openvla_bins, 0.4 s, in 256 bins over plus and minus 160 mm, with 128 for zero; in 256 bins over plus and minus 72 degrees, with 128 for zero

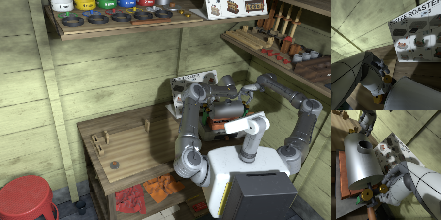R 541 -61 1841, -7 81 58, -84 -37 41, 29, tips 15 28 134, 25 73 136, 6 72 135, -11 45 68. L 265 -36 1774, -7 81 58, 93 26 -27, 29, tips 15 -28 134, 26 -74 136, 7 -72 135, -11 -45 67. Base. Camera 1202, 7 -81 -58

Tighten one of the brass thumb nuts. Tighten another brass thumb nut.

128 128 127 128 128 128 70 128 128 128 128 128 128 128 128 128 128 128 128 128 128 127 128 128 128 70 128 128 128 127 128 127 128 127 129 128 129 129 128 128 128
